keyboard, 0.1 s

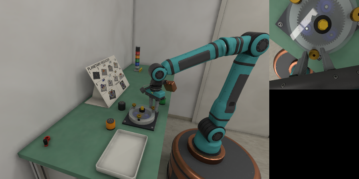R 130 467 749, 0 100 0, -65 0 76, 32. Camera 537, 1 42 91, 100 -4 0

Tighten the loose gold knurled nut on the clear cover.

> q12
